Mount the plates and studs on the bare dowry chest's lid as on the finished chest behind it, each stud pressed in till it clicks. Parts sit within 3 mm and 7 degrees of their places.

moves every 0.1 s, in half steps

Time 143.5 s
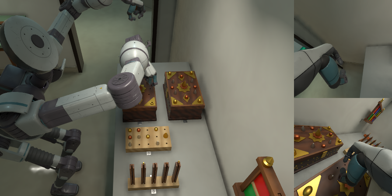C548 R508737491501600500554499416013t525535633i526581635m508555586e482664406 L488689592500600500428500431010t524463633i526421635m509446593e376689616

R518494387500504502500m500500507e483432407
R518504387500504502500m500499505e492470402
R520512389e496492402
R522516389500504500500e496504400
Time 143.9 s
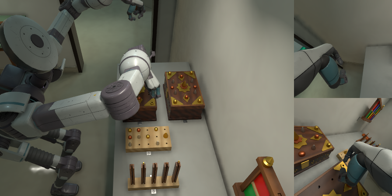C548 R512738468501600500552500415013t525535633i526582635m508554592e479655386 L488689592500600500428500431010t524463633i526421635m509446593e376689616

R518522391m500500501e494510404
R516530391498504500500e491516406
R516538397498504502500e489516414
R518552403e489522420
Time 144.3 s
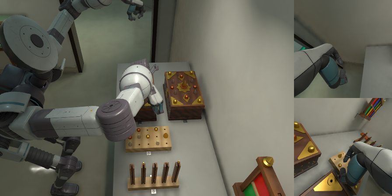C548 R516745446500600500550500413013t525535633i526582635m508554593e478658366 L487689592500600500428500431010t524463633i526421635m509446593e376689616

R515568414500504500500
R511582428
R508578454498504500500
R503566478
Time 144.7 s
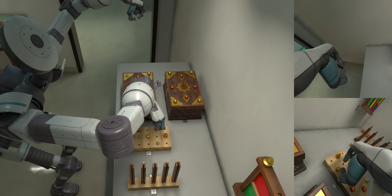C548 R518761433500600500548500412013t525535633i526582635m508554593e477666354 L488689592500600500428500431010t524463633i526421635m509446593e376689616

R500538496
hold
hold
hold
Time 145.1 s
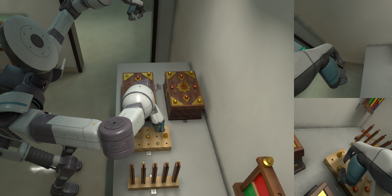C548 R518764433500600499548499412013t525535633i526582635m508554593e478669355 L487689592500600500428500431010t524463633i526421635m509446593e376689616

R500500500
R500502500
hold
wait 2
R500514500
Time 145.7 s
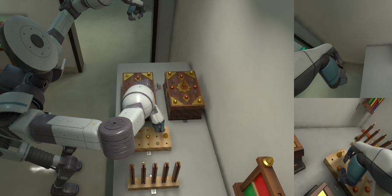C548 R518764433500600499548499412013t525535633i526582635m508554593e478669355 L487689592500600500428500431010t524463633i526421635m509446593e376689616

R500530500
R498538500
R500534500e506512508
R500522500
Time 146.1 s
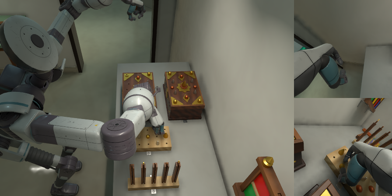C548 R518770433500600499548499412013t525535633i526582635m508554593e479672356 L488689592500600500428500431010t524463633i526421635m509446593e376689616

hold
hold
Rt500501500i500498500
Rt500505500i501495500
hold
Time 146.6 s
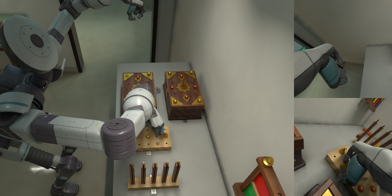C548 R518772433500600499548499412010t525536633i526580635m508554593e479672356 L487689592500600500428500431010t524463633i526421635m509446593e376689616

Ri501495500
Ri500495500
Rt500498499i500498499
Rt500504497i501494497m500500497
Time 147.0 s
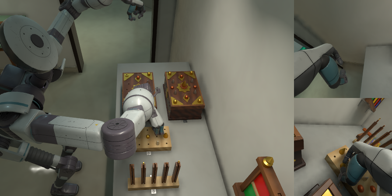C548 R518771433500600500548499412006t524538633i527575635m508554593e479672356 L487689592500600500428500431010t524463633i526421635m509446593e376689616

Rt501510495i502490495m500499496
Rt501512495i502490495
Rt501514494i502488494m500500496
Ri502487494m500500496
